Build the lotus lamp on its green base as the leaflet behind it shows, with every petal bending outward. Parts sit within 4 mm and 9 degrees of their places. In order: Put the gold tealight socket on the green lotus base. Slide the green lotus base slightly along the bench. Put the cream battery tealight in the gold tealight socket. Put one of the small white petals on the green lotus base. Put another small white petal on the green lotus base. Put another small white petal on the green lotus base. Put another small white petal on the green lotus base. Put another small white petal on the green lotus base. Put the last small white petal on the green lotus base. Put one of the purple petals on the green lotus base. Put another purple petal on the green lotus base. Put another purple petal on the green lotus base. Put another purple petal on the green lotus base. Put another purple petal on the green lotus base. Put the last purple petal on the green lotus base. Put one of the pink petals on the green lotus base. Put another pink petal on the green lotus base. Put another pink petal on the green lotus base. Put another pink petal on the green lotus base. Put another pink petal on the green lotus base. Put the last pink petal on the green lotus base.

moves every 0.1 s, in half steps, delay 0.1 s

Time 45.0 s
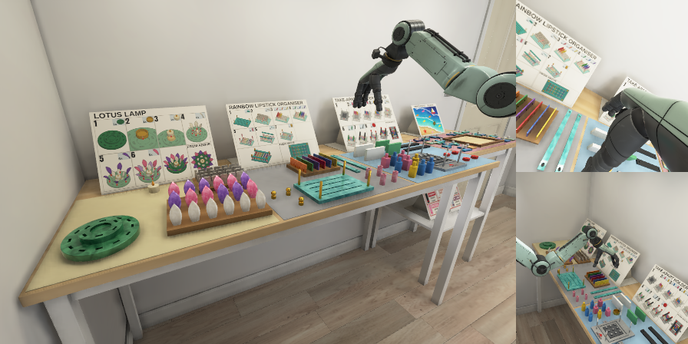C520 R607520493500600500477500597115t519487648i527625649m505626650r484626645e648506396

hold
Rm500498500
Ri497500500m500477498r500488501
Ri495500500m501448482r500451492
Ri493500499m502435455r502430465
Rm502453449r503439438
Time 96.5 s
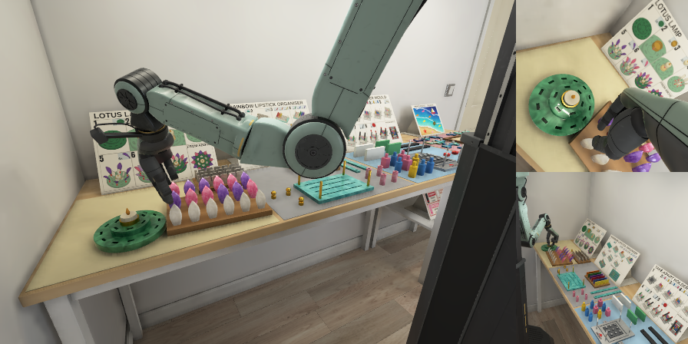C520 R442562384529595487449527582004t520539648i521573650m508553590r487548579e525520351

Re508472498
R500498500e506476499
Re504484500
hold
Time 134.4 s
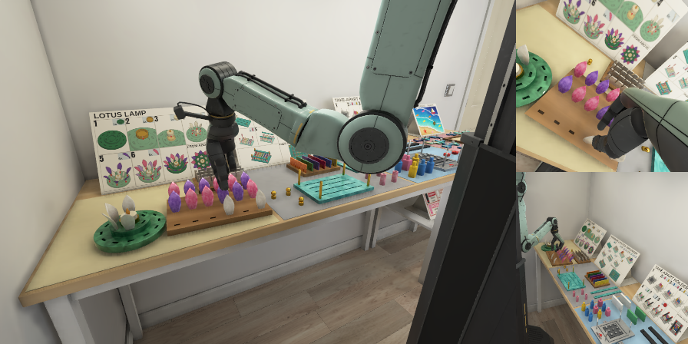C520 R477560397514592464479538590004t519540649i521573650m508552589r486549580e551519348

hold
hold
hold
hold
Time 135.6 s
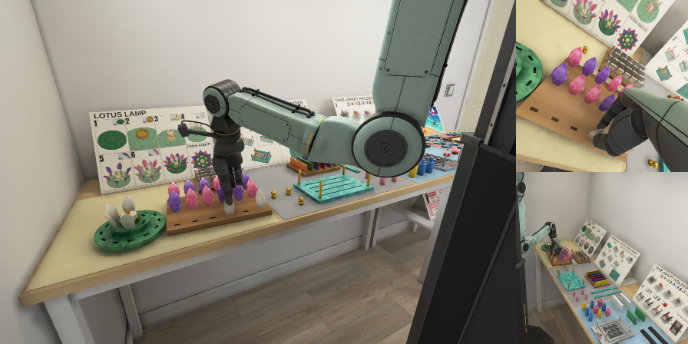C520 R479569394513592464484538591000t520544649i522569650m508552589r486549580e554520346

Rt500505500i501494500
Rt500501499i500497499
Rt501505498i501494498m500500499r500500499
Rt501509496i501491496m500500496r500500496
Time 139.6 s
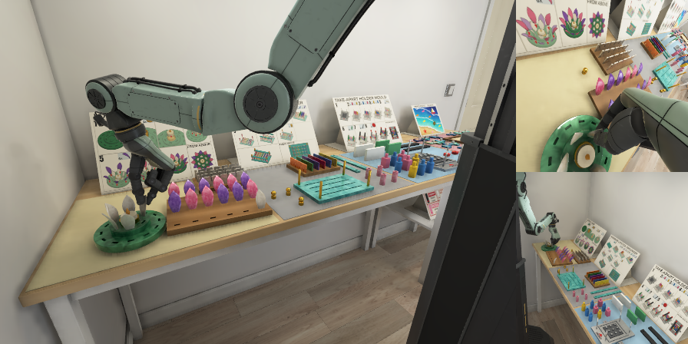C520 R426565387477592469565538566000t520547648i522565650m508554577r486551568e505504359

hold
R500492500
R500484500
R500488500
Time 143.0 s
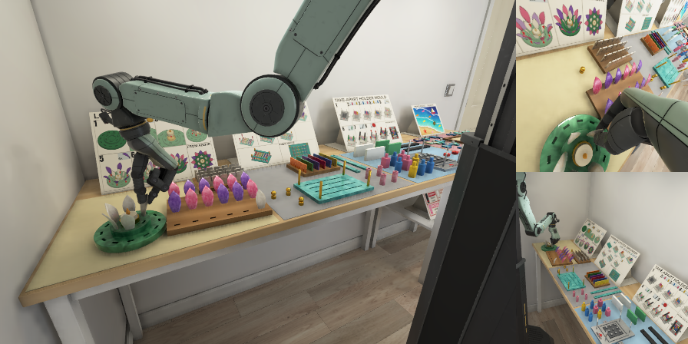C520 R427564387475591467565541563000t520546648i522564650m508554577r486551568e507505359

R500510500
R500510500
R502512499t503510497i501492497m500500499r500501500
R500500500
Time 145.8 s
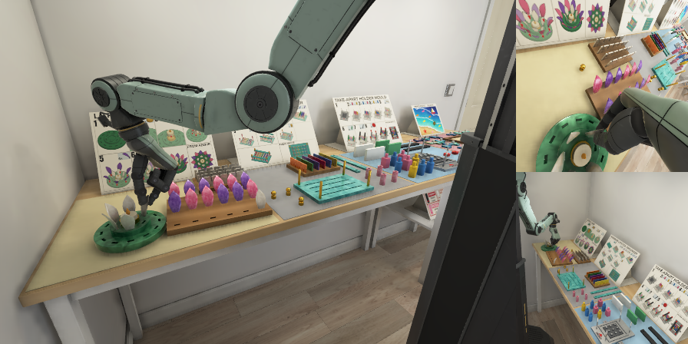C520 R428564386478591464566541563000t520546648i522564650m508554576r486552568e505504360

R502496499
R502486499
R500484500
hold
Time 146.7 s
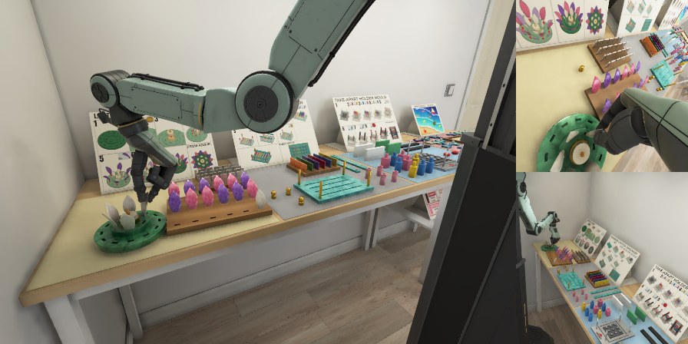C520 R428562386479591464566541563000t520546648i522564650m508554576r486552568e505503360

R499510503500496500500
R498512501502496499500
R499500498499500498500
hold
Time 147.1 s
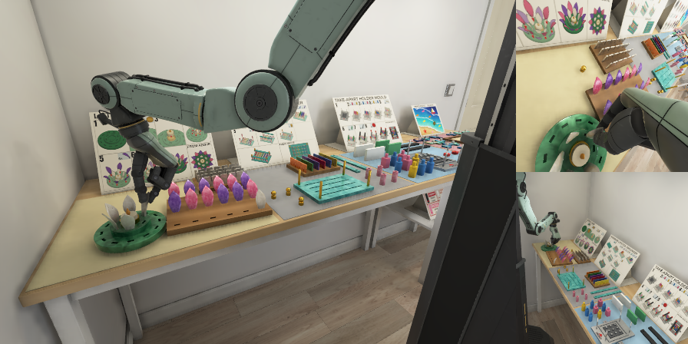C520 R428563387480591463565540565000t520546648i522564650m508554576r486552568e505503360

R499498498500500500500
hold
hold
hold
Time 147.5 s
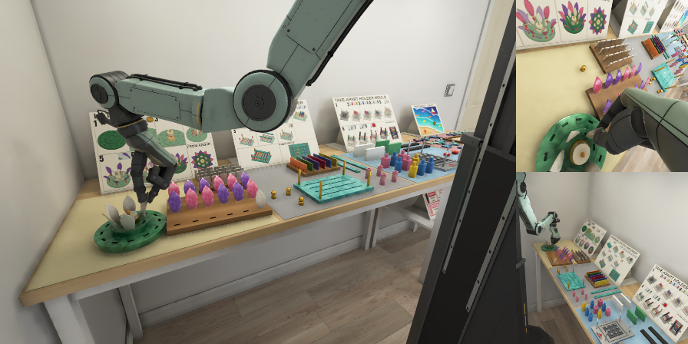C520 R428563387480591463565540564000t520546648i522564650m508554576r486552568e505503360

R498492501
R498484501
R500488500
hold
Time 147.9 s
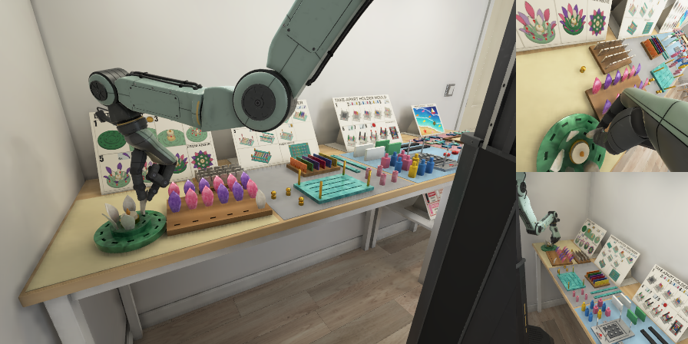C520 R428560387480591463565540564000t520546648i522564650m508554576r486552568e504503360

R500500500500498500500
R500500500
hold
R500500500502500499500
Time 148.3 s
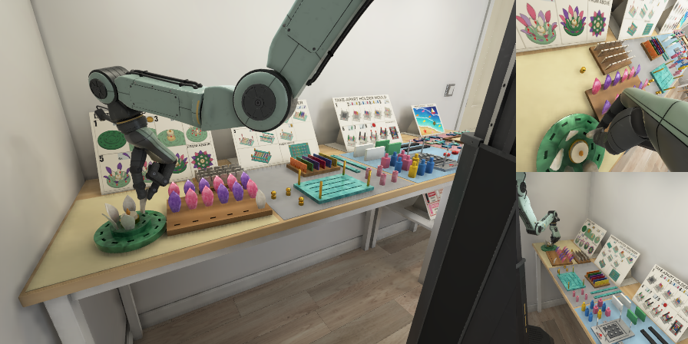C520 R428560387480591463564540565000t520546648i522564650m508554576r486552568e504503360

R497502499507500496500
R495504498511498496500
R494504497513496495500
R494504497513496495500
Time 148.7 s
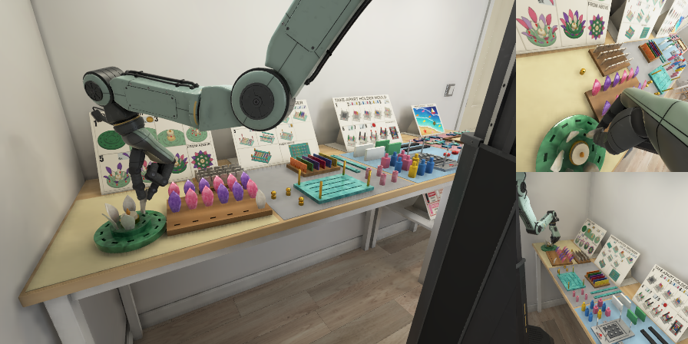C520 R427561387483593468565535568000t520546648i522564650m508554576r486552568e503502358

R495506498509498495500
R499510498504500498500
R500510500
R500510500
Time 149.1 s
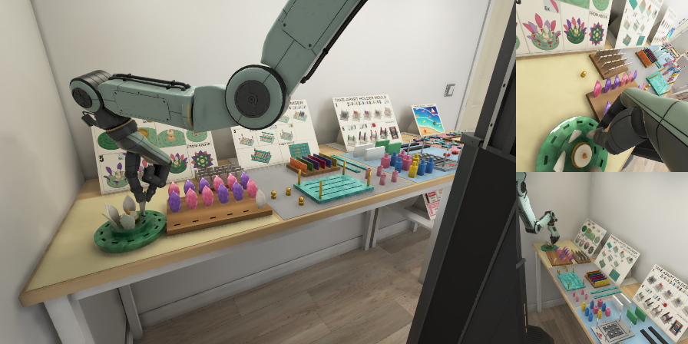C520 R426563387486595473564529571000t520546648i522564650m508554576r486552568e502502357

R500512500
R500500500
hold
hold
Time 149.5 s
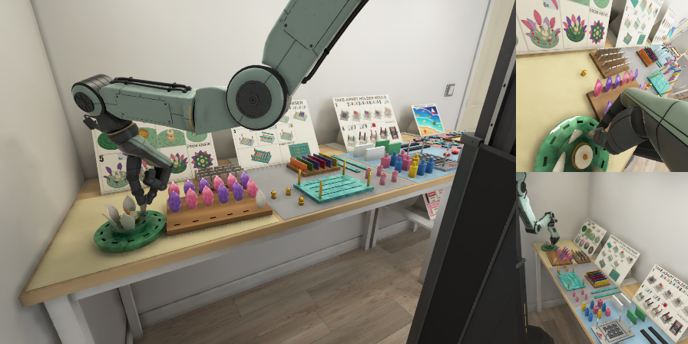C520 R426563387486595473564529571000t520546648i522564650m508554576r486552568e502502357

hold
hold
hold
hold
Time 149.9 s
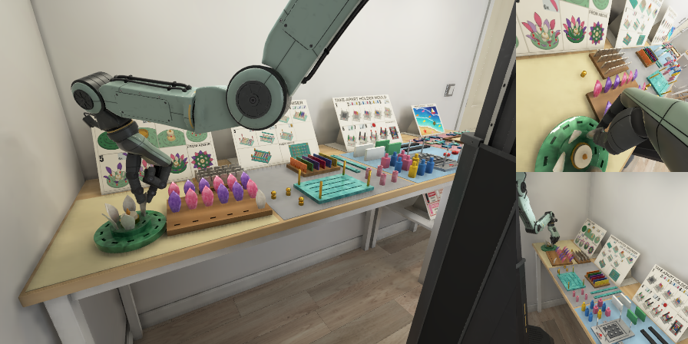C520 R427563387486595473565529570000t520546648i522564650m508554576r486552568e502502357

R500504500
R500508500
R499508498
R499508498
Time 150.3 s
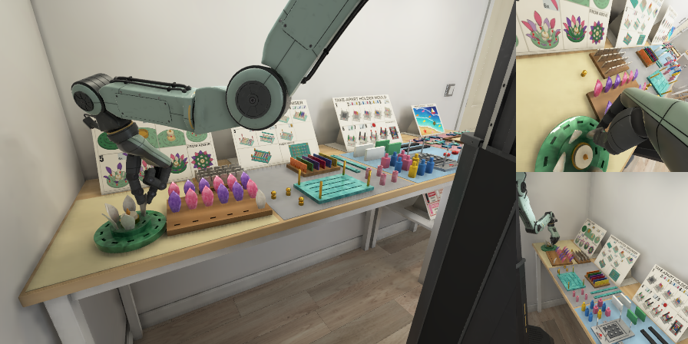C520 R426564387486595473565529570000t520546648i522564650m508554576r486552568e502502357

hold
hold
hold
Rt501506499i501496499
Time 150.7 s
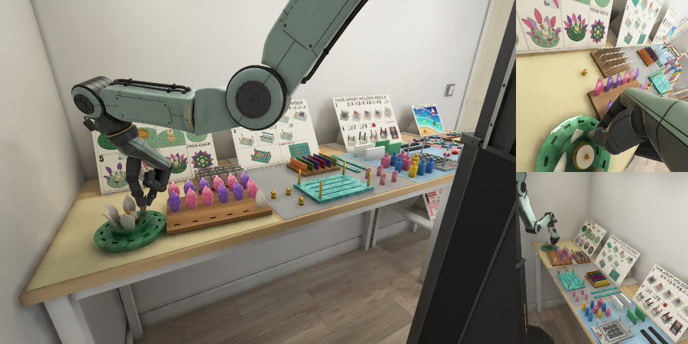C520 R426565386486595473565529570000t520546648i522564650m508554576r486552568e502502357

Rt499500500i500499500
Rt500499500i500501500
hold
Rt501499499i500501499
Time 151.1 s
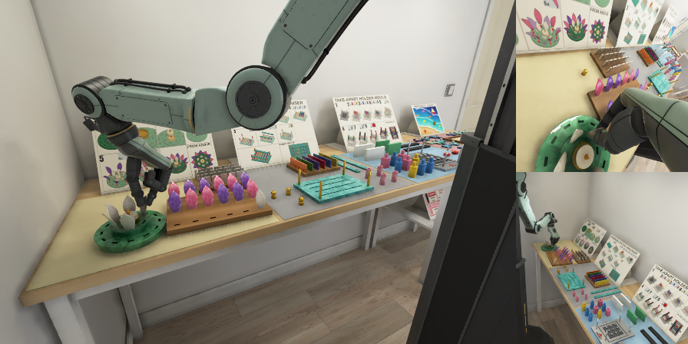C520 R426565386486595473565529570000t520545649i522566650m508554576r486552568e502502357

Ri500501500
Rt500495500i499505500
Rt500496500
Rm500499503r500499503
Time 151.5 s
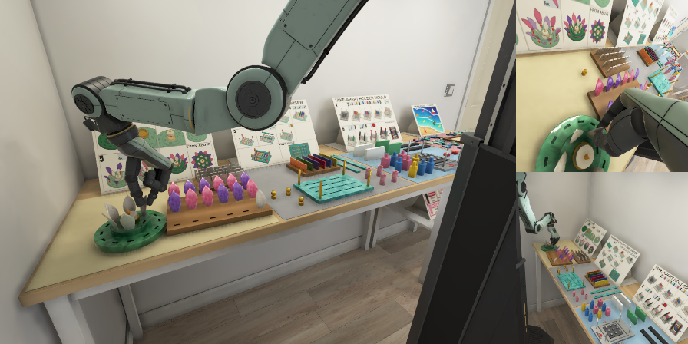C520 R426565386486595473565529570000t520542648i522568650m508554576r486552568e502502357

Rt500499500i500503500m500500505r500499506
R501492502m500497507r500499506
R504478507m500499508r500499506
R508470511499494503500m500500505r500498505
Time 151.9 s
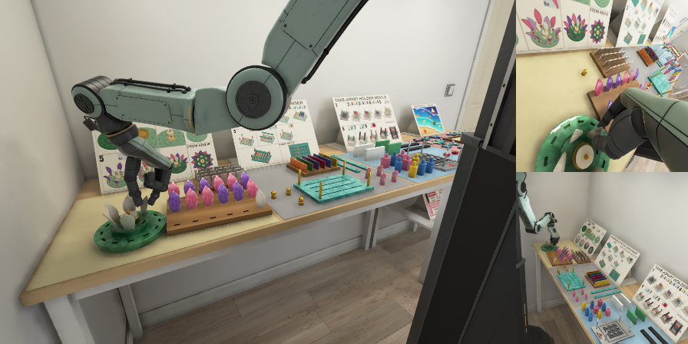C520 R427564387486595473565529570003t520540648i522572650m508552582r486551574e502502357

R516468512499484507500m500501505r500498505
R530474513499470510500
R550482516500456512500m500500503
R567490518499450510500m500500502r500500501
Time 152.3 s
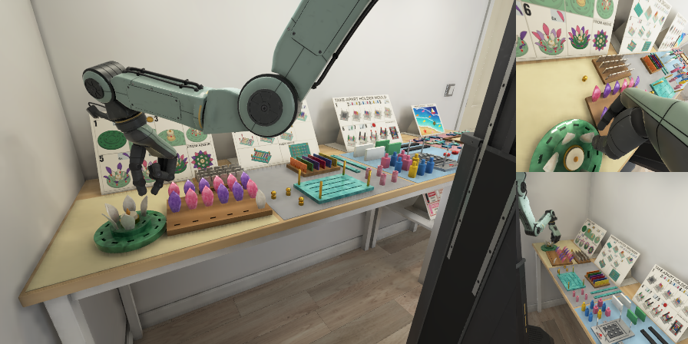C520 R432557390485594470549533580003t520540648i522573650m508552588r486548579e513508357

R590494524498448501500
R609496529498448492500
R616500530499454485500
R616504528503458480500
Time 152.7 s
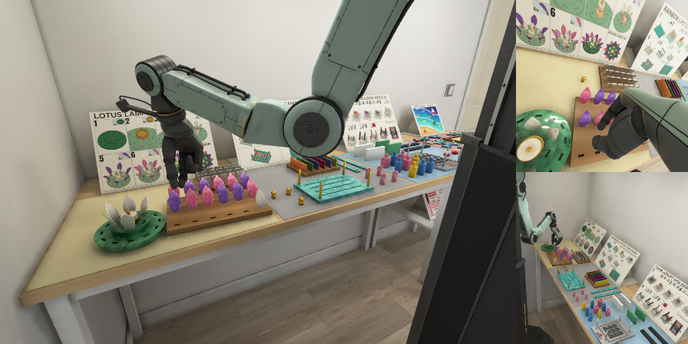C520 R454556395499594465515535593003t520540648i522573650m508552589r486548580e532516355

R616508526505462477500
R613510523505466477500
R596514518506474481500
R575520512505482484500
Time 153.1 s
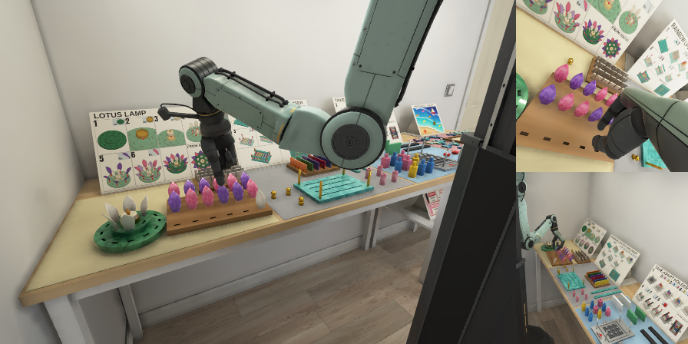C520 R480557401523593471494531595003t520540648i522573650m508552589r486548580e547519350

R549524503503488489500
R529524498503494494500
R512516498
hold
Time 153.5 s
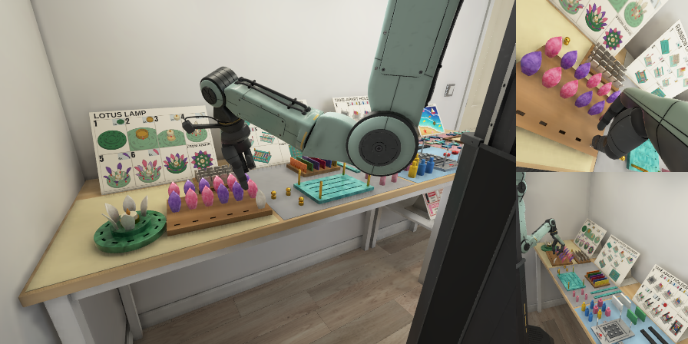C520 R490562401531592475489529595003t520540648i522573650m508552589r486548580e553520347

hold
hold
R498500501
R494500501 B497500500
R488500502 B494500500
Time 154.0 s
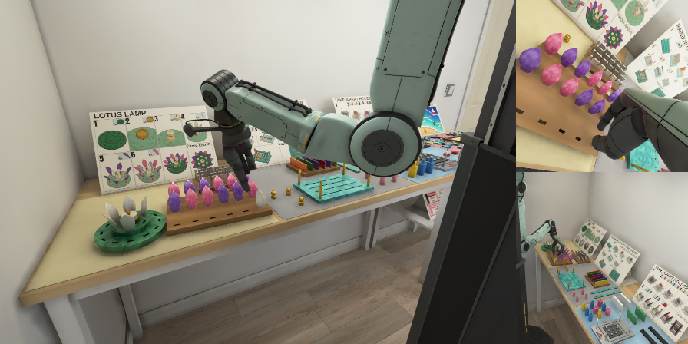C520 R490562401531592475489529595003t520540648i522573650m508552589r486548580e553520347

R486498503 B492500500
R482498505 B490500500
R476500506 B488500500
R473500505 B486500500
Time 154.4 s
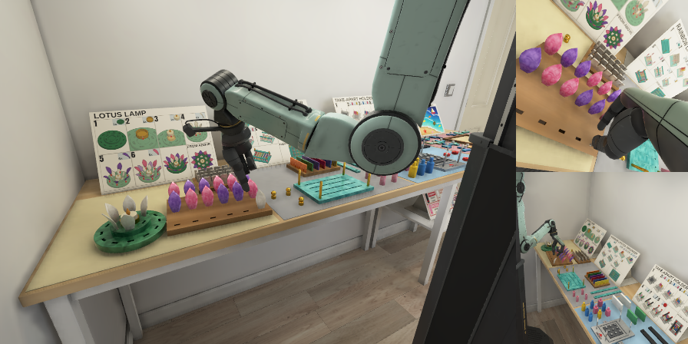C520 R490562401531592475489529595003t520540648i522573650m508552589r486548580e553519348

R473500505 B486500500
R474498507 B486500500
R474500507 B486500500
R476500506 B488500500
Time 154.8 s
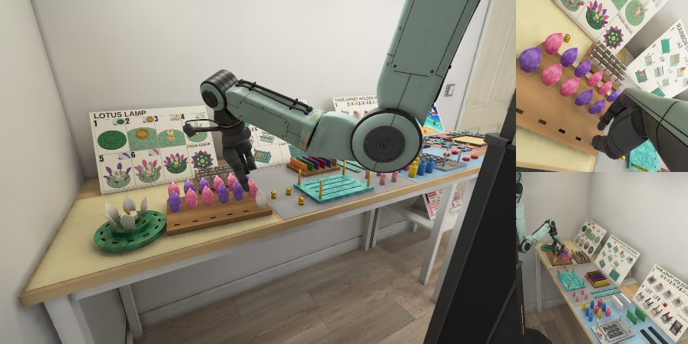C520 R490562401531592475489529595003t520540648i522573650m508552589r486548580e554518349

R482500505 B490500500
R484500504 B492500500
R489500501 B494500500
R494500501
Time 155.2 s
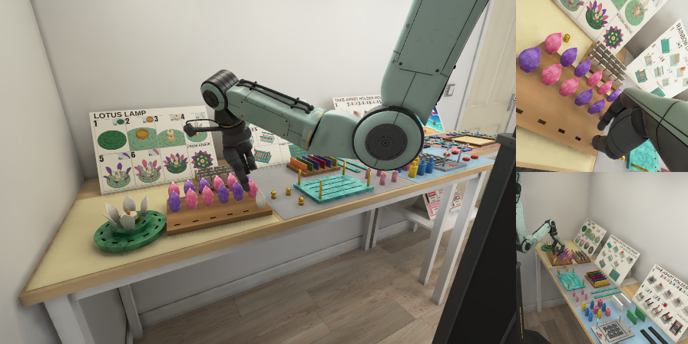C520 R490562401531592475489529595003t520540648i522573650m508552589r486548580e555518349

hold
hold
hold
hold
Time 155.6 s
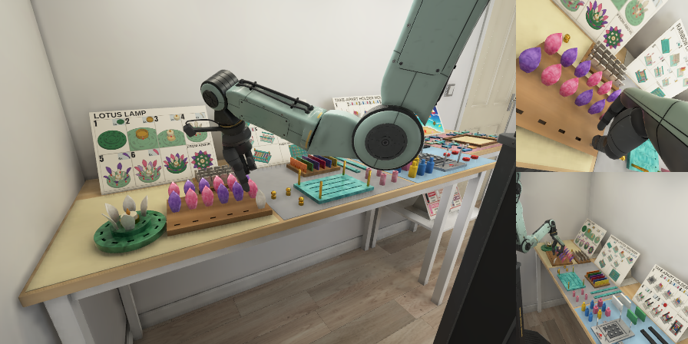C520 R490562402531592475489529595003t520540648i522573650m508552589r486548580e555518349

hold
R515496503500494500500
R529496507501488497500
R535504506501486497500
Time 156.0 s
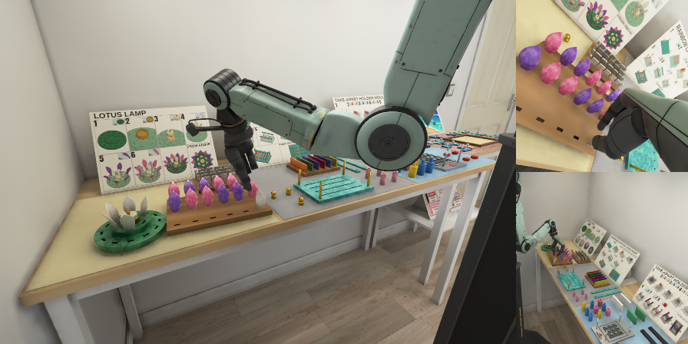C520 R493562402533592477485529594003t520540648i522573650m508552589r486548580e557518348

R531508503501488497500
R519508501
hold
hold
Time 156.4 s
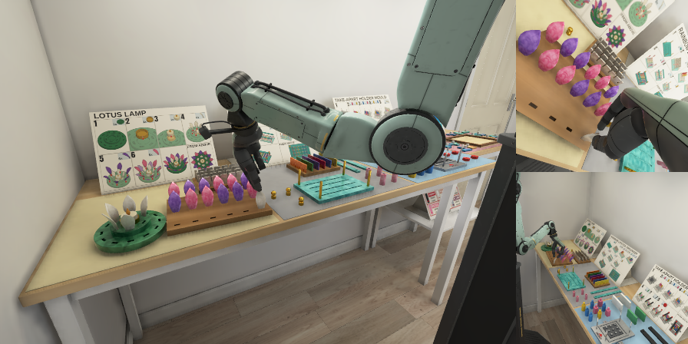C520 R498563403535591479480529594003t520540648i522573650m508552589r486548580e561519347

hold
R505512497
R511524494
R511528492
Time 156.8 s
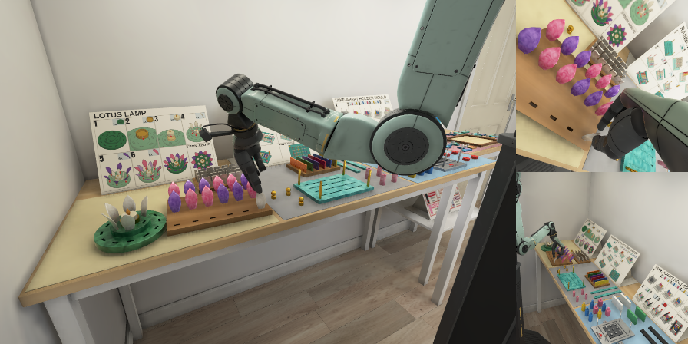C520 R499566402535591479480529594003t520540648i522573650m508552589r486548580e563519346

R508524493
R505514497t499504500i500497500
hold
Ri500497500
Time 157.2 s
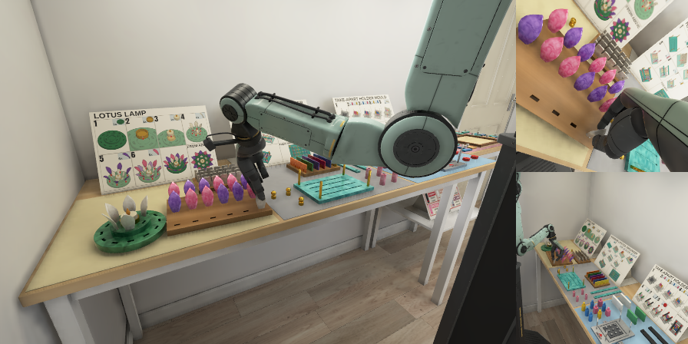C520 R500569401535591479480529594000t519543648i522571650m508552589r486548580e564519345

Rt500503500i500497500
Rt500503500i500497500
Ri500496500
Rt500503500i500496500
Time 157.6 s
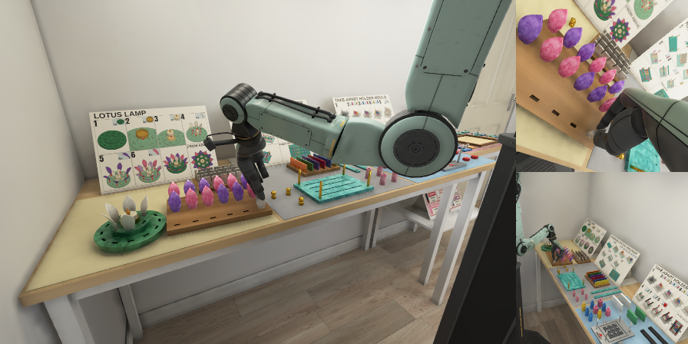C520 R500569401535591479480529594000t519545648i522567650m508552589r486548580e564519345

Rt500499500i500496500
Rt500502499i500498499
Rt501507498i501495498m500500497r500500497
Rt501511497i501493497m500500496r500500496
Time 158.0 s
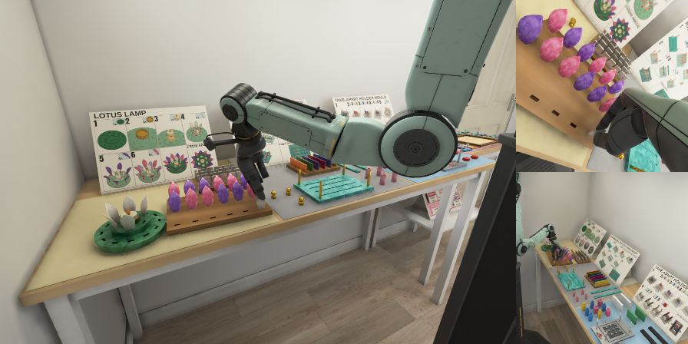C520 R500569401535591479480529594000t519545648i522566650m508552589r486548579e564519345

R500498500
R500486500i501491497m500500496r500500497
R497470499498500501500m500500496r500500497
R486464499496506502500m500500496r500500497
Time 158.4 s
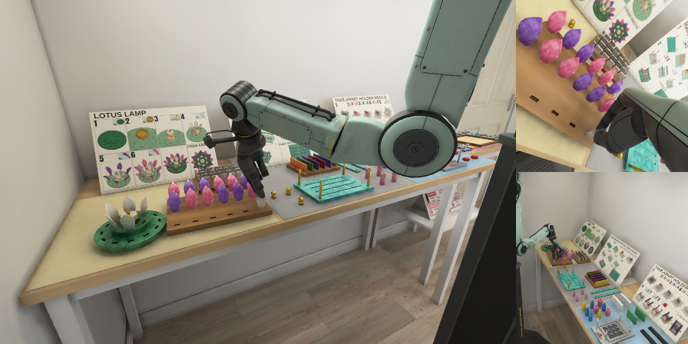C520 R500566401535591479480529594000t519547648i522566650m508552583r486549574e564519345

R467464498497516504500m500500496r500501497
R436474496495530507500m500500496r500501497
R409488492494542510500
R391498491494550510500m500501497r500501497
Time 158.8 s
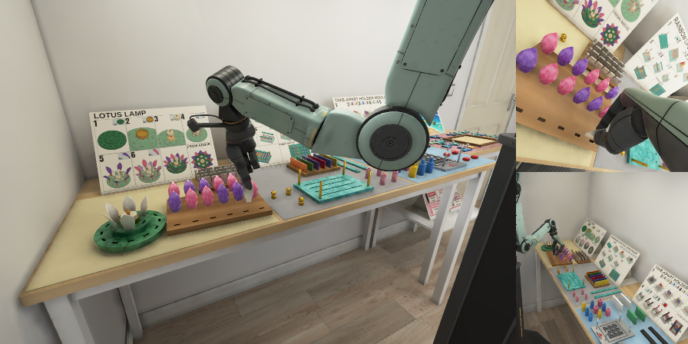C520 R486560400524592470499531595000t519547648i522565650m508552579r486550571e552517351

R384504488497552511500
R388506486501550506500
R394508485504550503500m500501499r500501498
R410506485504546500500
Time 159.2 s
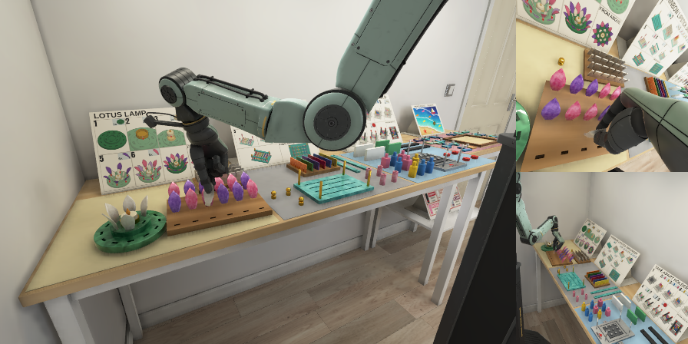C520 R460562397506593464535532588000t519547648i522565650m508554577r486551568e529508358

R430504484504540498500
R439502483501538497500
R443500483502540495500
R454498477501544493500
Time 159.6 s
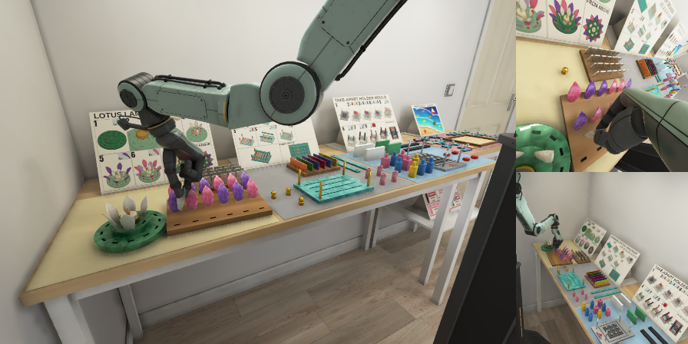C520 R445563393499594465562529573000t519547648i522565650m508554576r486551567e512497361

R464496472500548491500
R468494470498550492500
R472490465498556492500
R478486460495564491500
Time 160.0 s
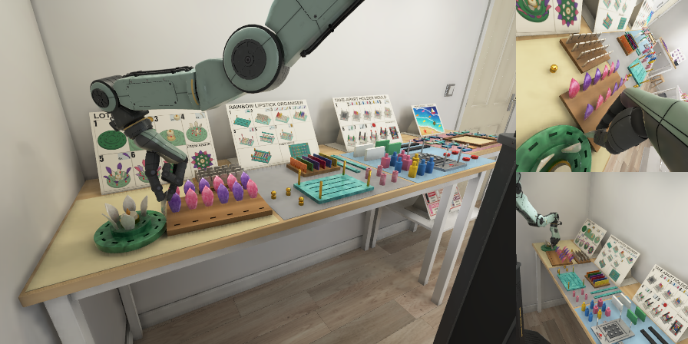C520 R437562386491594466587524542000t519547648i522565650m508554576r486551567e498484363

R480484459494568494500
R478484464496572500500
R479488470497566506500
R488500482499546510500
